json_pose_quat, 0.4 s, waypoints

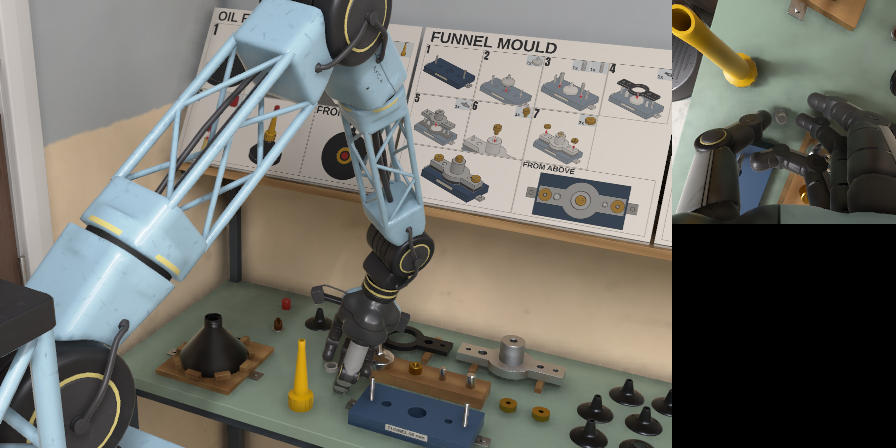R 702 -2 859, 2 33 -95, 92 36 14, 32, tips 0 -29 176, 30 39 178, 0 26 178, -30 -27 132. Camera -384 -530 1607, 83 42 -37, 46 -88 3
{"arm": {"position": [0.702, -0.002, 0.859], "rotation": [0.086, -0.548, -0.820, -0.142], "gripper": 0.032, "thumb": [0.000, -0.029, 0.176], "index": [0.030, 0.039, 0.178], "middle": [0.000, 0.026, 0.178], "ring": [-0.030, -0.027, 0.132]}}

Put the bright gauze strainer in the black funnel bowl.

{"arm": {"position": [0.703, -0.002, 0.846], "rotation": [0.085, -0.548, -0.820, -0.142], "index": [0.030, 0.038, 0.178], "middle": [0.000, 0.026, 0.177], "ring": [-0.030, -0.027, 0.124]}}
